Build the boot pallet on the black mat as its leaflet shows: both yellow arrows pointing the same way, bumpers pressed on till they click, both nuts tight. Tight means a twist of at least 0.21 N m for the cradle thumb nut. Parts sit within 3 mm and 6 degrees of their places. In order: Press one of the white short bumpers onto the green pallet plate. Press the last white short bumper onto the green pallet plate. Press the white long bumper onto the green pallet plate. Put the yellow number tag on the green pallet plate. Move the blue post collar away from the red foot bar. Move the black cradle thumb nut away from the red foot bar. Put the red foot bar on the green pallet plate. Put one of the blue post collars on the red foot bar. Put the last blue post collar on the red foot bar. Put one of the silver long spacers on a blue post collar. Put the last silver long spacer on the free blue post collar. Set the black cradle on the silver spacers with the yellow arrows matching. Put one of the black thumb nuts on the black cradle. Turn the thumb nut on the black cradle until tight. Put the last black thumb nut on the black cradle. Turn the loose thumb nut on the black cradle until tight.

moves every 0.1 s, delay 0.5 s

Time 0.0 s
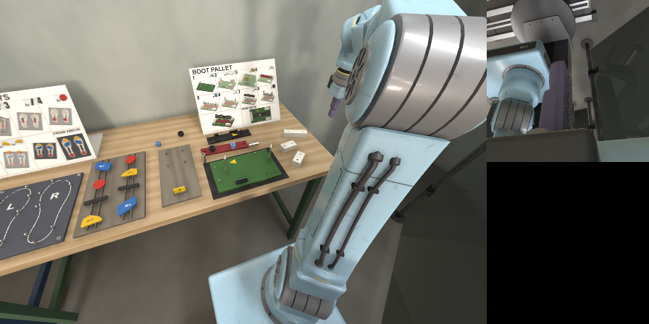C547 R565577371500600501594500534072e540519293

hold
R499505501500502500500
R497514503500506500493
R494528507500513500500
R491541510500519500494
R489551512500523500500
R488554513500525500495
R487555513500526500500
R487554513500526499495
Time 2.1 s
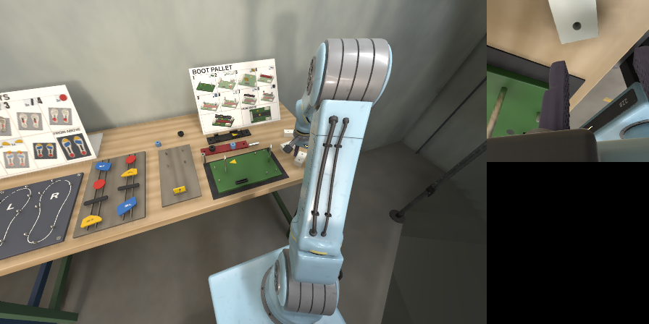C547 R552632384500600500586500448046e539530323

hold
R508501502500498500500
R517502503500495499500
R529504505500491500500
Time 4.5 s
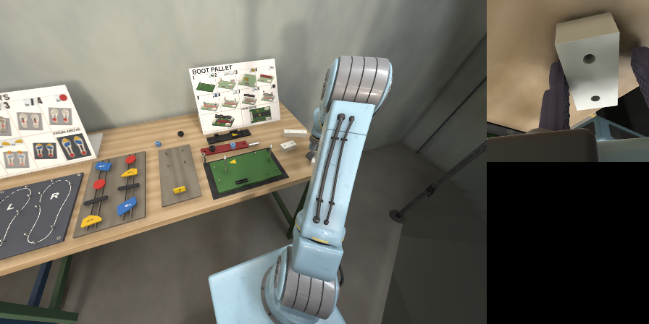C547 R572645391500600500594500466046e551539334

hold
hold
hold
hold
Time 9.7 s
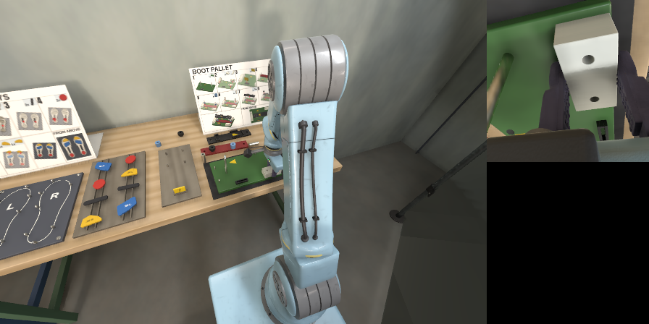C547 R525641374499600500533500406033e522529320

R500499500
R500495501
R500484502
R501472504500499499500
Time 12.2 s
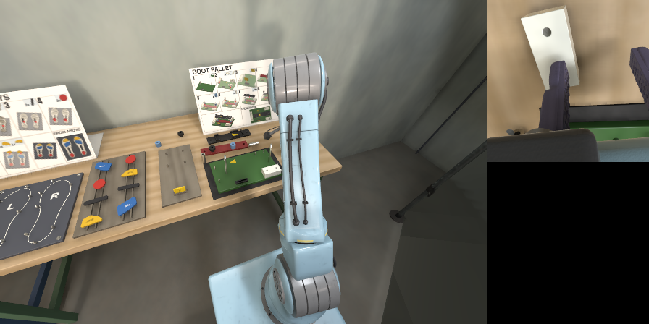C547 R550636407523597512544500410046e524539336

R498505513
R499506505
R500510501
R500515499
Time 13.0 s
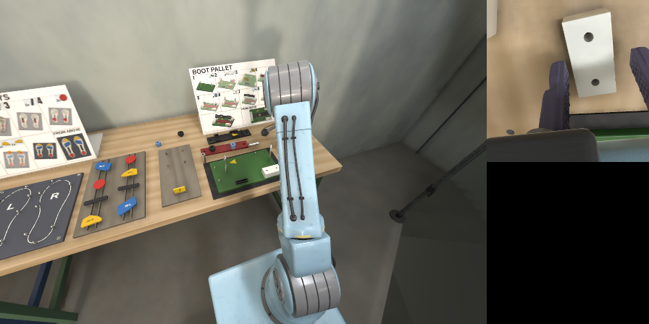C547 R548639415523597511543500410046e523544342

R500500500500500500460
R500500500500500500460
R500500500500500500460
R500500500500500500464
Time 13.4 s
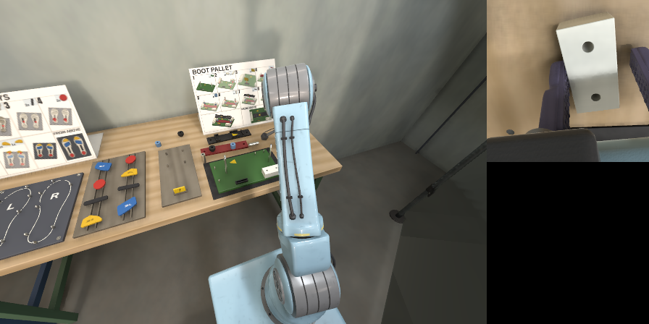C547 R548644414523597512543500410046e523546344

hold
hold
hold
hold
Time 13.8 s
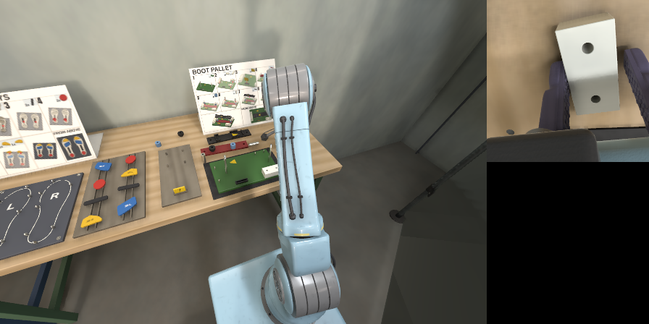C547 R548644414523597512543500410036e523546344

R498493499
R494484498
R481474493500502500500
R467469487500503500500
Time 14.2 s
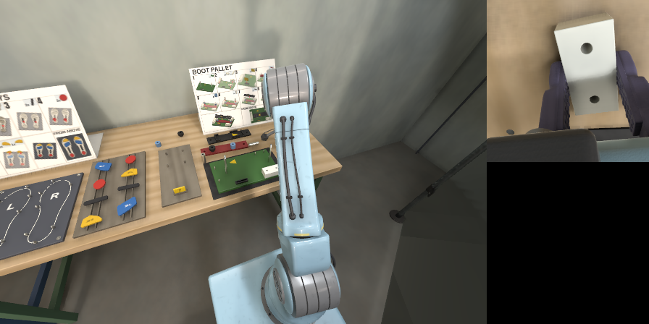C547 R548644414523597512543500410033e523546344

R455469482500504500500
R451476481500505500500
R451494482500505500500
R456510483500504500500
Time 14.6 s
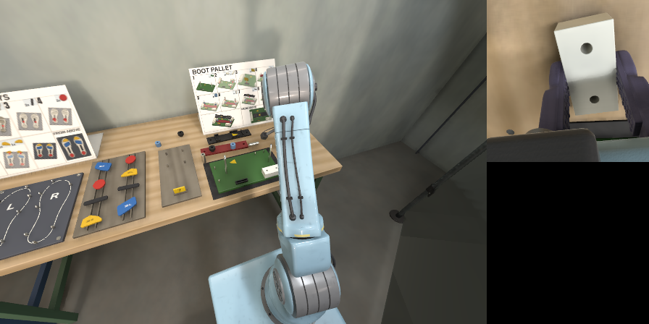C547 R547641414523597512543501410033e522545342

R471516489
R485513494499501500500
R494508498
hold
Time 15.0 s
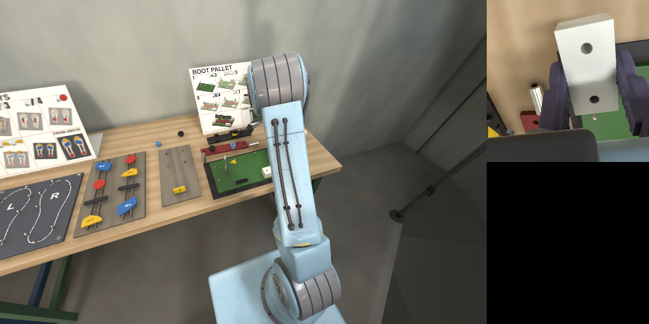C547 R529629407524597511538501407033e513538332

R500500500
hold
hold
R500502500
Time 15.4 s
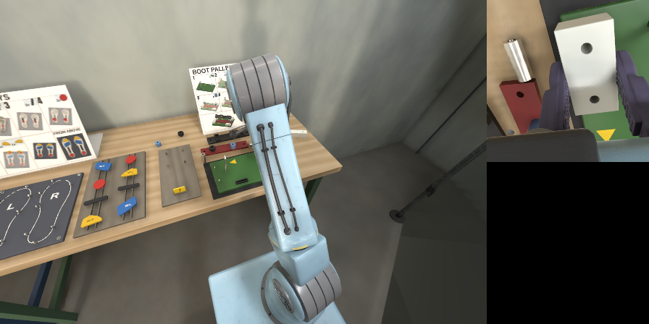C547 R516633401524597509534501406033e505538329

R499504499501500500500
R499508499
R499510500
R500511501
R500511500
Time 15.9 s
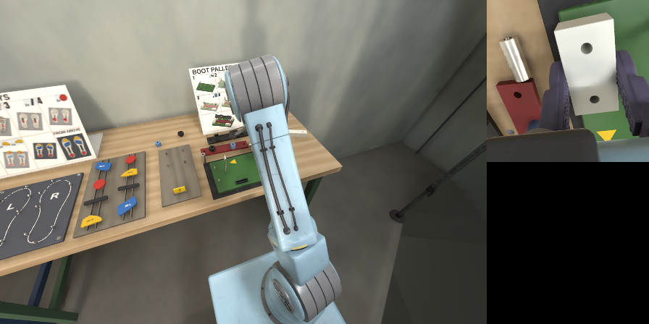C547 R515634401524597509534500406033e505539330

R500510499
R500507499
R500505499
hold
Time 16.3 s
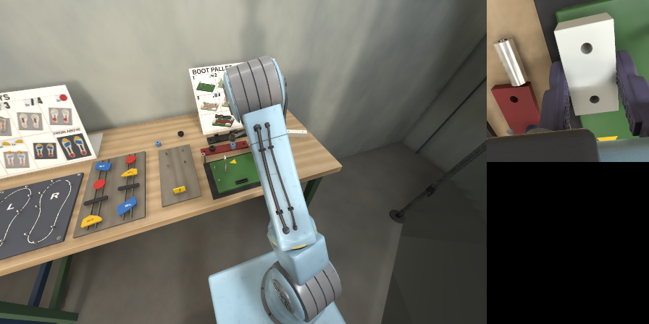C547 R515637401524597510534501406033e504540331

R500501500
R500498500
hold
R500497499
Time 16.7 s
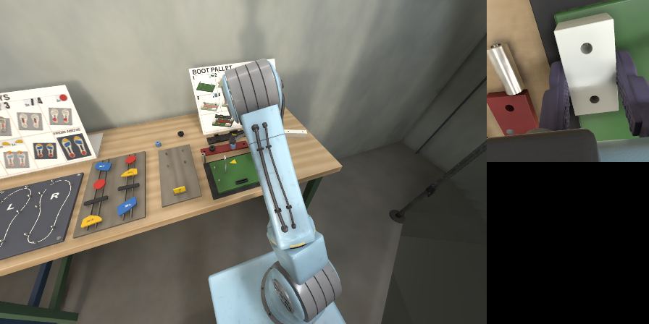C547 R515641401524597509534501406033e503541332

hold
hold
R500498500500500500514
R500498500500500500509
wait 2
R500499500
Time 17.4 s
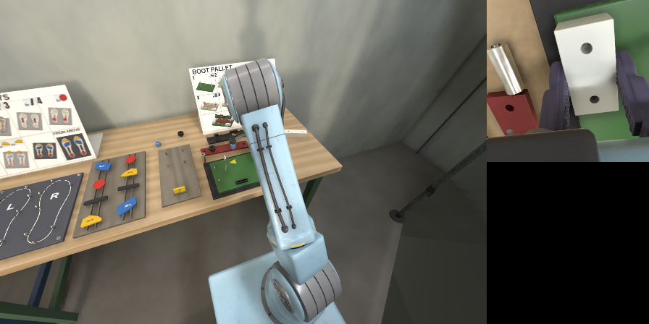C547 R515640401524597509534501406033e504541332

R500497500
R500489501
R500478502
R505473506500501503500
R514474513500503506500
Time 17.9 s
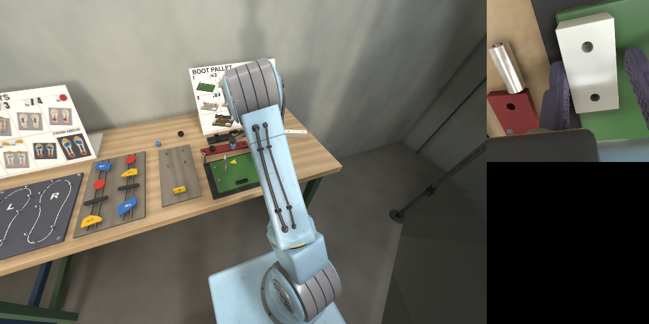C547 R515640401524597510534501406042e504541332

R527484522500506510500
R536497529500509515500
R543506534499510518500
R545508536498510518500
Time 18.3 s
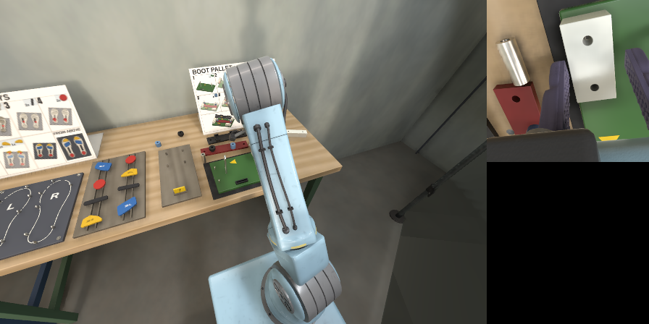C547 R515635402524597510534501406042e505539330

R544509536498510518497e550528534
R545509536498511518500
R544508534497510518500
R538507531497509516500
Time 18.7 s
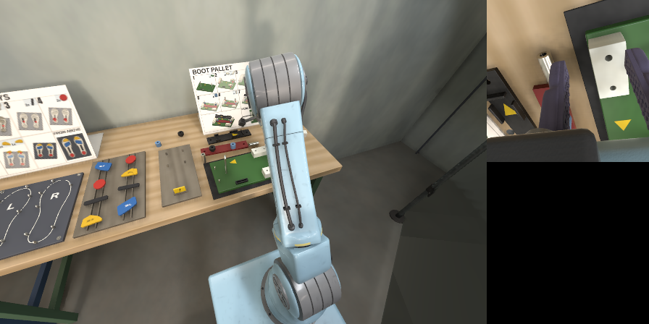C547 R525628410511599508525505403042e516539334

R534507528497508514500
R526506522497506511500
R518505515498504508500
R509502508
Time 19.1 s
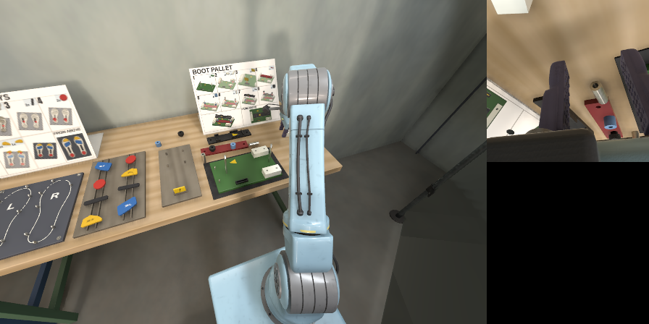C547 R544631426485599505508506401039e536551349

hold
hold
hold
R503506498
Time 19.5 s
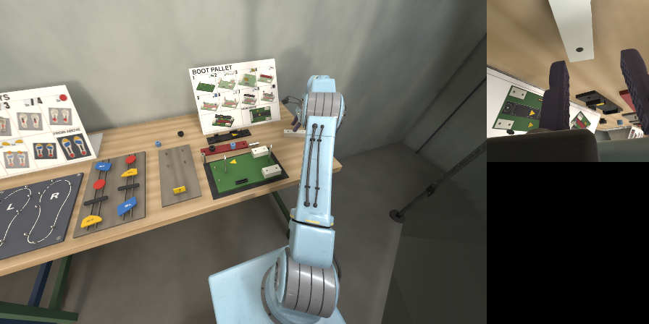C547 R559633438465594503496501400039e553570360

R506513496
R506520495500499500500
R504522496
R502518497
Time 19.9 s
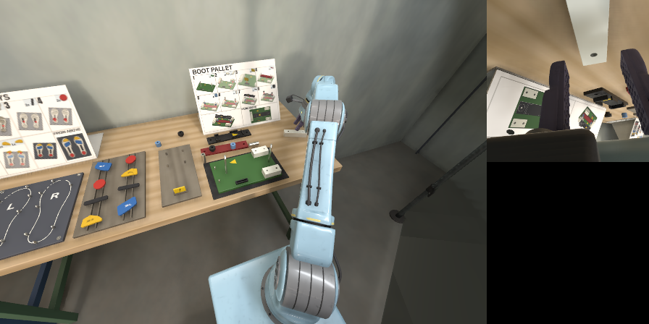C547 R561634440462593503495501400039e556574362

R501511497
R500505498
hold
hold
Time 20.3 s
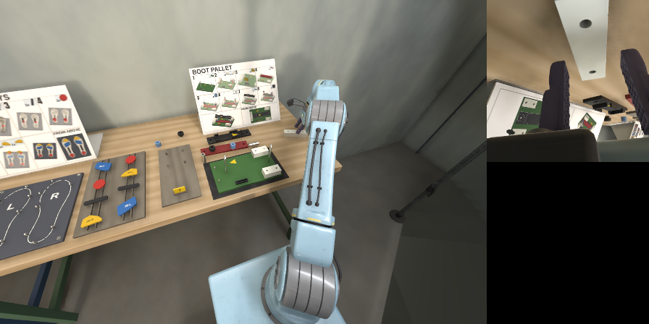C547 R563639439462593503495501400039e557575362

R500500501500500500461
hold
R500500500
hold
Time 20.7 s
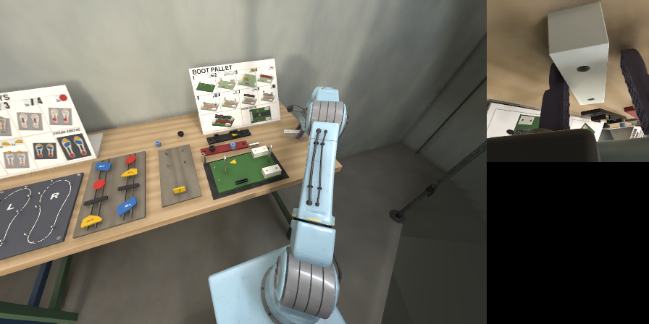C547 R564644437462593503495501400039e557575362

hold
hold
hold
hold
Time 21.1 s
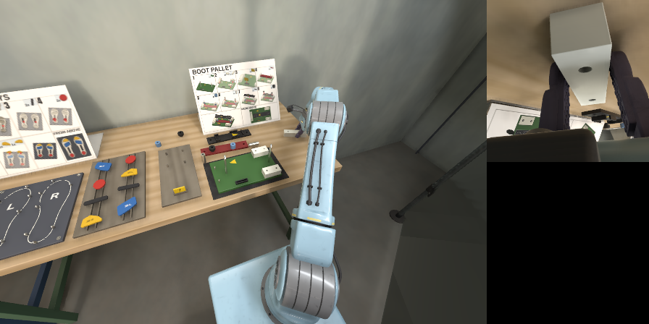C547 R564644438462593503495501400026e557576362

R499494499
R496487497500497499500
R485480488501491497500
R472478479502484496500
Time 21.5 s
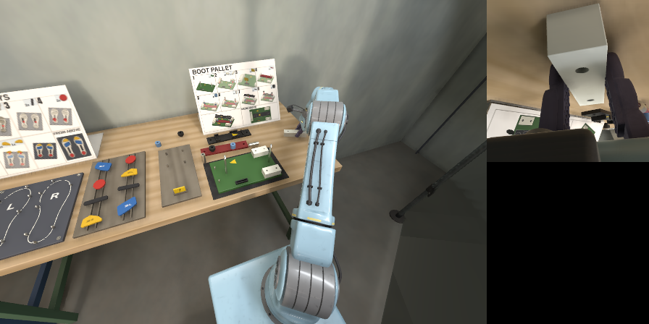C547 R564644438462593503495501400025e557575362

R460479471503477495500
R454482466503473494500
R451484463502471494500
R451483462502471494500
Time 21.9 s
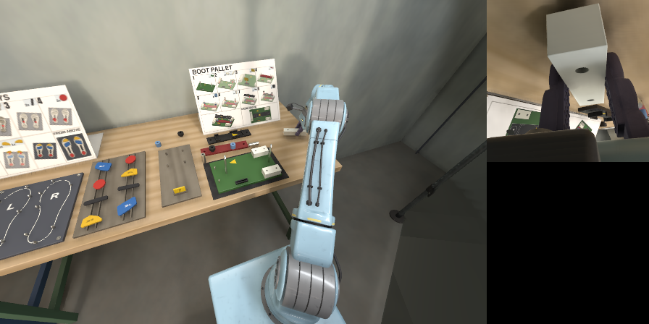C547 R562641436463593502499501400025e556574361

R451484464501471495500
R450483463500470496500
R450484463498470496500
R451484463498470497500
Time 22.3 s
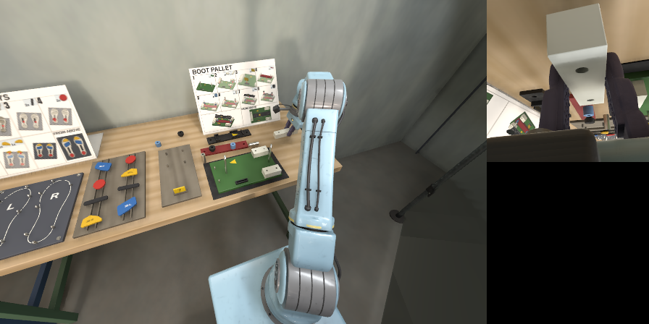C547 R545632423471596495533505406025e546557353

R450484463497470498500
R451483464496471498500
R450483463496470499500
R451484463495470500500
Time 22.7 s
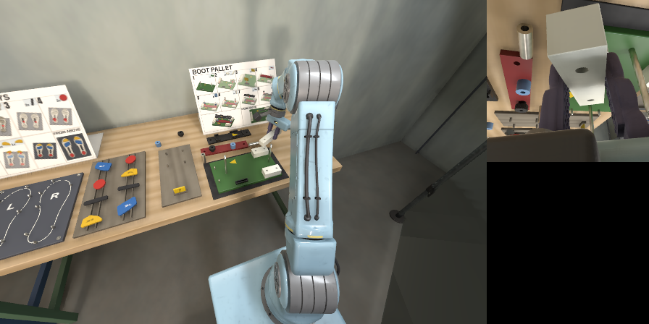C547 R524625407483598487571503429025e534543341

R451484463494471500500
R451484465493472501500
R453486465493473502500
R458493468493475502500e486502499
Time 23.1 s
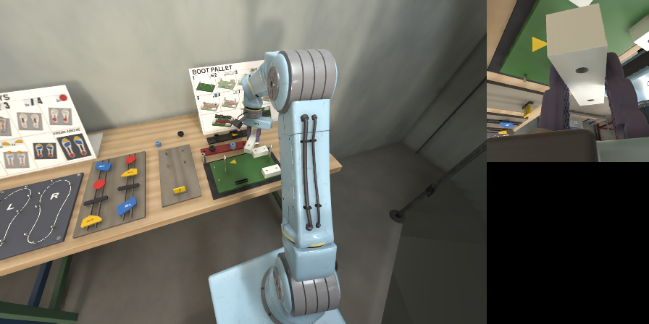C547 R502618391494597478594498467025e524536332

R468513476494482501500
R481534487496490501500
R493547495498495501500
R498550498
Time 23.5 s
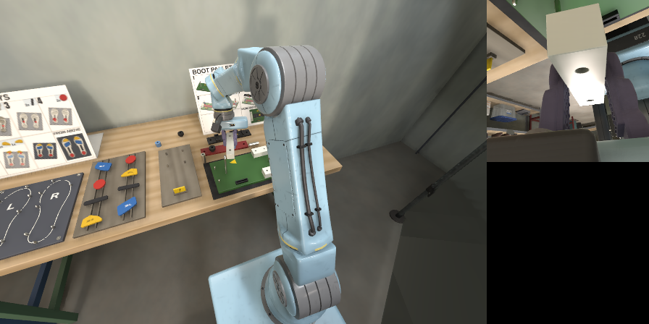C547 R481612375505595469599498510025e517533325

R500538500
R501522501
R501509500
hold
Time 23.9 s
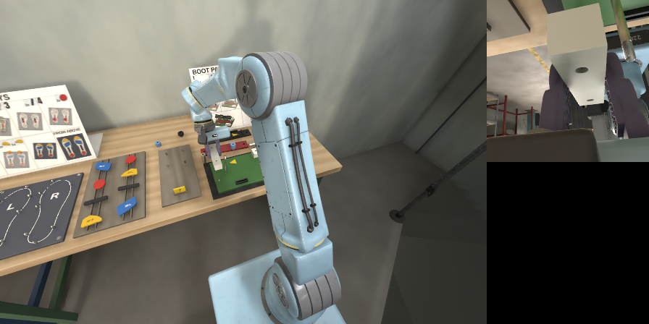C547 R470620366512593464594501533025e511535327

hold
R500499500
hold
R500502500
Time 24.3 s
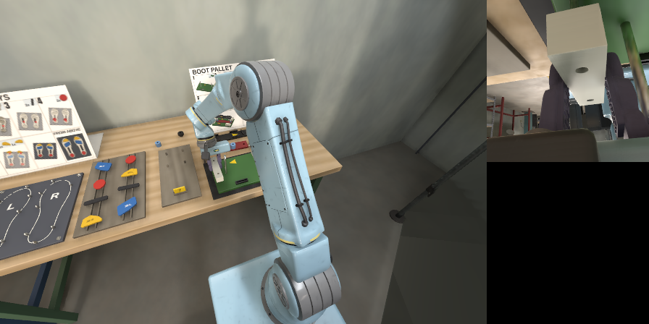C547 R470634366512593464594501534025e508540333

R501504501
R501508501501501500500
R501510500
R500511499
R501512500
R500510501
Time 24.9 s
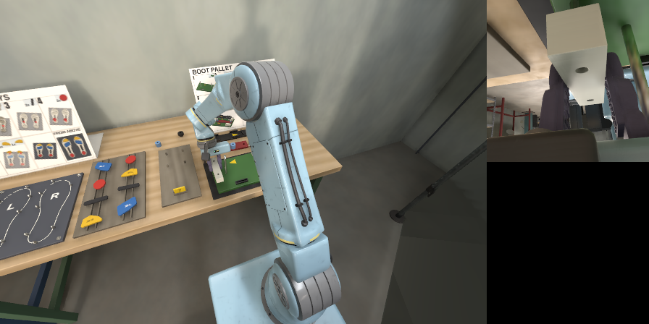C547 R469635366512593465594501534025e507541334

R500507500
R501505500
hold
R501501500
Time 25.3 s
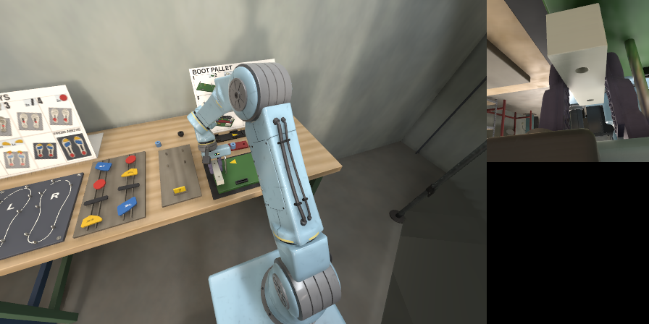C547 R470639366511593465594501533025e507542335

R501498500
hold
hold
R501498500500500500514
R501498500500500500509
